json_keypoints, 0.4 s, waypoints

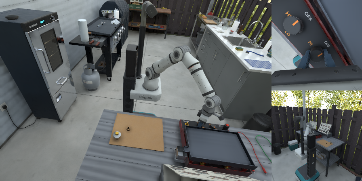R 406 -482 931, 0 -1 -100, -52 -85 1, 36. Base. Camera -45 -1158 1726, -3 78 -63, 99 9 7
{"arm": {"points": [406.0, -481.0, 1051.0, 420.9, -458.3, 930.7, 391.4, -506.2, 931.2]}, "base": [0.0, 0.0, 0.000]}

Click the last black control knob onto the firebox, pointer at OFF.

{"arm": {"points": [407.1, -480.5, 1039.8, 412.5, -472.6, 919.7, 401.4, -490.8, 919.9]}}
